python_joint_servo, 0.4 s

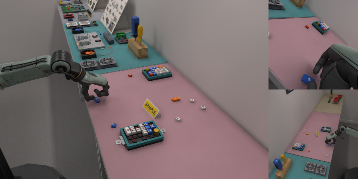R joints -15 -7 109 17 -66 -27, 486 182 16, 3 2 -100, 76 64 3, 10, tips 22 36 128, 23 77 131, 8 52 90, -13 48 80. Torso joints 764. Base. Camera 769 -621 603, -12 83 -54, 99 14 0
arm.servo_j([-0.258, -0.124, 1.896, 0.294, -1.157, -0.478])
arm.gripper.move(0.010)
arm.move_thumb(0.022, 0.036, 0.128)
arm.move_index(0.023, 0.077, 0.131)
arm.move_middle(0.008, 0.052, 0.090)
arm.move_ring(-0.013, 0.048, 0.080)
torso.move(0.764)
base.move(0.000, 0.000, 0.000)

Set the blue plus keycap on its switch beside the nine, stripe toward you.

arm.servo_j([-0.262, -0.130, 1.865, 0.297, -1.120, -0.485])
arm.gripper.move(0.009)
arm.move_thumb(0.023, 0.036, 0.128)
arm.move_index(0.023, 0.075, 0.130)
arm.move_middle(0.008, 0.052, 0.089)
arm.move_ring(-0.013, 0.048, 0.079)
